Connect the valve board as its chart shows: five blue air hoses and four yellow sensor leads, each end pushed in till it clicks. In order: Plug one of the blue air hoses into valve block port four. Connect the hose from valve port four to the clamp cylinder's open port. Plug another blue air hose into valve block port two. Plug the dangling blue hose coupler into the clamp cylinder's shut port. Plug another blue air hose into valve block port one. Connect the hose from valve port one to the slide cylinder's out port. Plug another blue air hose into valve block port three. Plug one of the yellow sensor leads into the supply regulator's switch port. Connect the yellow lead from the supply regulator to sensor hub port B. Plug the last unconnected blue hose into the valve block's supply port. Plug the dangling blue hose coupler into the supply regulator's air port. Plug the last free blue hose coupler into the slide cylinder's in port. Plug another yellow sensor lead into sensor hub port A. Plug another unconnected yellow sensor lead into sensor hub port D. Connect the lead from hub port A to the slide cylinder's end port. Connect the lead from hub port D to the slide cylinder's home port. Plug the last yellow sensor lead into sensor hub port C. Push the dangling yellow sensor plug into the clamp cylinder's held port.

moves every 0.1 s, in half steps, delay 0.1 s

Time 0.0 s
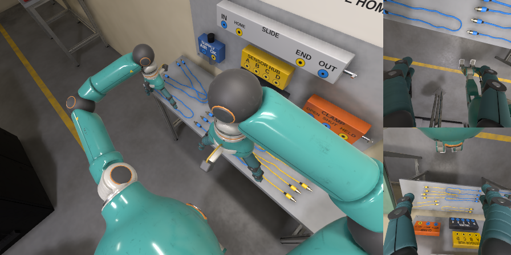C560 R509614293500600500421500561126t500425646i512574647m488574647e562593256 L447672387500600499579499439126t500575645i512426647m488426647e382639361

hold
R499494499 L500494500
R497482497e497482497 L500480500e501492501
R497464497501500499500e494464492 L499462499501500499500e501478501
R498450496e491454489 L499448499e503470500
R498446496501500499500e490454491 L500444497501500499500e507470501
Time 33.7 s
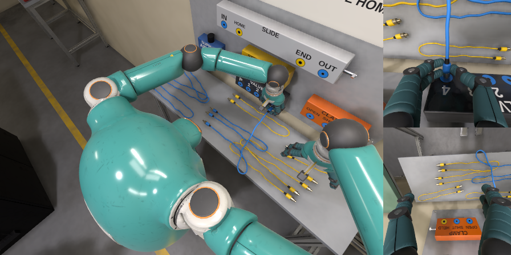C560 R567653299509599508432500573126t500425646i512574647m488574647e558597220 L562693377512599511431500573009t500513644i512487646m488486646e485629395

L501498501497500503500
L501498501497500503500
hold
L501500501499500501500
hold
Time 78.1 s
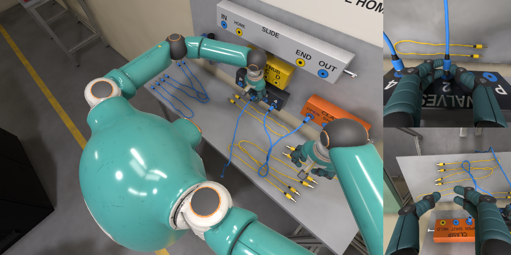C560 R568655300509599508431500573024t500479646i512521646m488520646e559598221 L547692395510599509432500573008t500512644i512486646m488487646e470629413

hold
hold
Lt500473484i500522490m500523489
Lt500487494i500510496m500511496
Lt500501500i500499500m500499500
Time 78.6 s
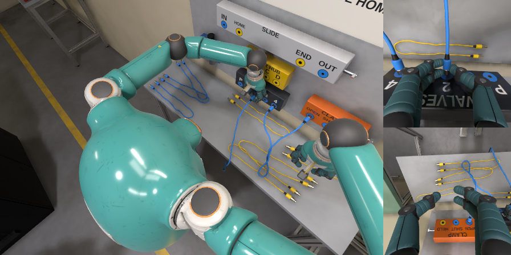C560 R568655300509599508431500573024t500479646i512521646m488520646e559597221 L547692395510599509432500573008t500512644i512486646m488487646e470629413

Lt500502500i500498500m500498500
Lt500503500i500497500m500497500
Lt500503500i500497500m500497500
hold
Li500499500
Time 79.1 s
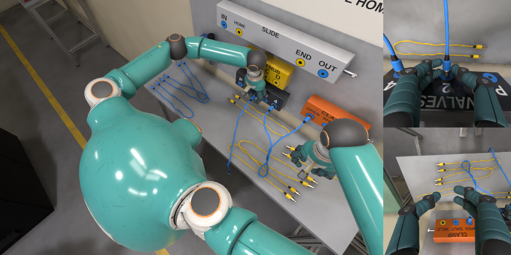C560 R568655300509599508431500573024t500479646i512521646m488520646e559598221 L547693395510599509431500573016t500516644i512482646m488483647e470629413

hold
L497500497501500499500
L493498493503500497500
L491500492504500496500t500501500m500499500
L492502490504500496500t500502501i500499500
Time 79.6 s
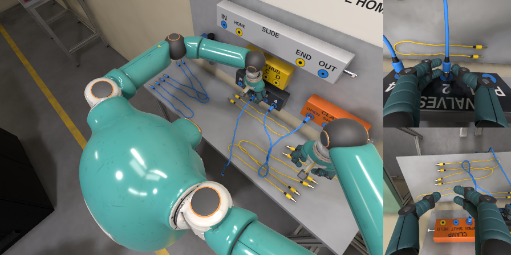C560 R568655300509599508431500573024t500479646i512521646m488520646e559597221 L546692394512599511432500573018t500517644i512482646m488482647e469629414

L495504493503500497500t500503501m500498500
Lm500499500
hold
Lt500501500
hold
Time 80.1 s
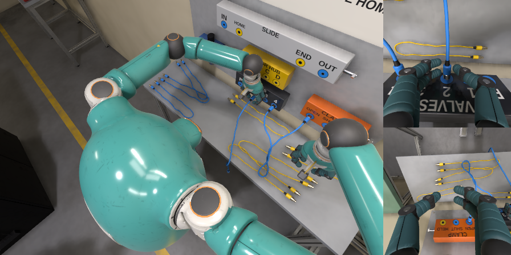C560 R568655300509599508431500573024t500479646i512521646m488520646e559597221 L545693393513598513432500573021t500520645i512481646m488481647e468629414

hold
hold
hold
hold
hold
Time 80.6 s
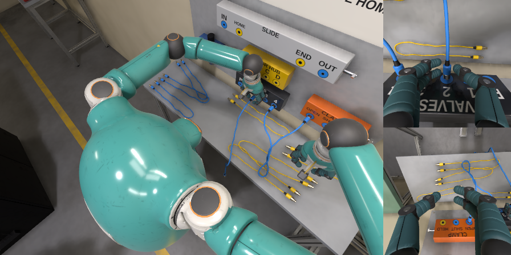C560 R568655300509599508431500573024t500479646i512521646m488520646e559597221 L545693393513598512432500573022t500520645i512481646m488481647e468629414

hold
hold
hold
L500498500499500501500
L500498500497500503500
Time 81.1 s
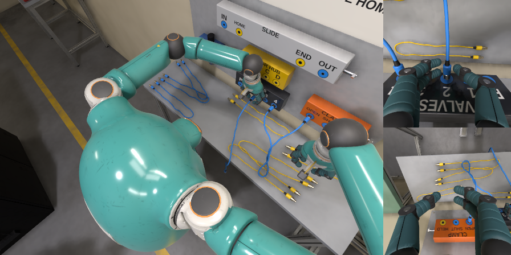C560 R568655300509599508431500573024t500479646i512521646m488520646e559597221 L545693393513598512432500573022t500520645i512481646m488481647e468629414

hold
hold
hold
Lt500496501i500504501m500505500
hold
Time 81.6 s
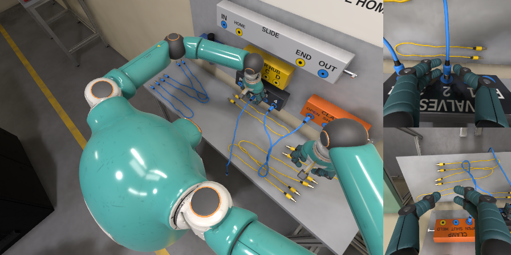C560 R568655300509599508431500573024t500479646i512521646m488520646e559597221 L545692393512599511432500573021t500519645i512481646m488481647e469629414

Lt500496500i500504500m500505500
Lt500494500i500506500m500505500
Lt500494500i500506500m500505500
Lt500499500m500501500
Lt500497499i500501499m500502499
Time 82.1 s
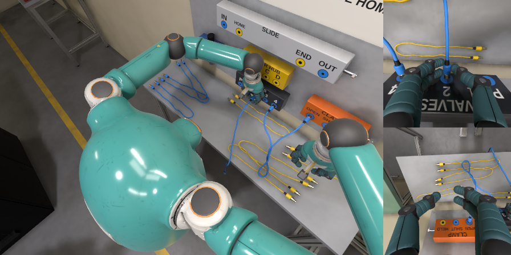C560 R568655300509599508431500573024t500479646i512521646m488520646e559597221 L545692393512599511432500573011t500515647i512487647m488486648e469629414

Lt500485493i500510495m500512495
Lt500473485i500519490m500521490
Lt500466478i500526486m500528485
Lt500467479i500525487m500527486
hold
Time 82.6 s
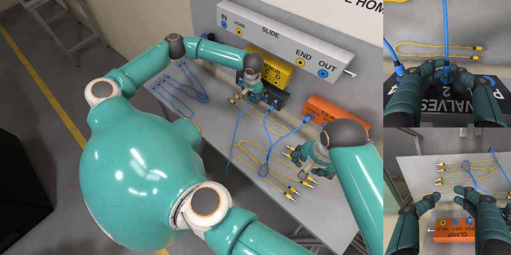C560 R568655300509599508431500573024t500479646i512521646m488520646e559598221 L545693393512599511432500573007t500512645i512489646m488487646e469629414

hold
L500498503499500501500
L500498503497500503500
L501498501497500503500
L501498501497498503500
